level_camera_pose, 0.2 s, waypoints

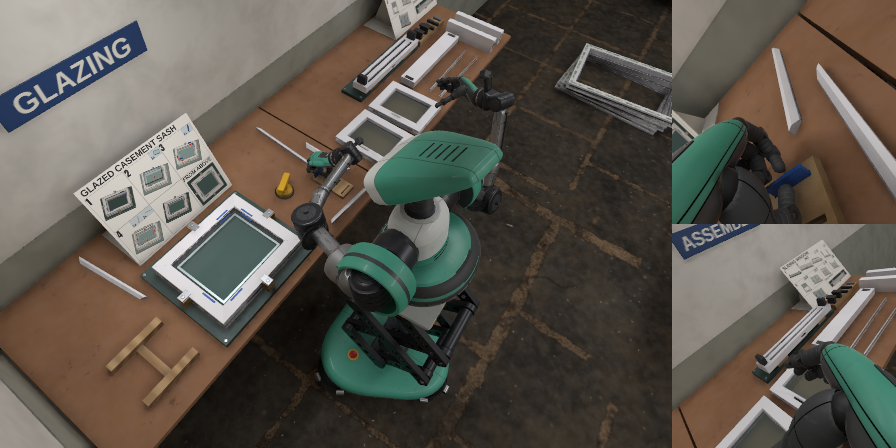R 401 960 1163, -84 52 15, 18 0 98, 96, tips 15 -12 123, 21 106 124, 4 106 125, -13 107 122, -28 104 102. L -5 1249 1031, -17 98 -6, 83 11 -54, 5, tips 17 -32 106, 18 -62 108, 6 -43 74, -10 -40 66, -21 -39 60. Base. Camera 1263, 4 84 54, 100 -5 0
R600740541416552515518500598096t500500500i500500500m500500500r500500500l500500500 L499812508483598494583511446005t500500500i500500500m500500500r500500500l500500500 B500500500

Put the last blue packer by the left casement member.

L499812508483598494583511446000t500495500i500505500m500500501
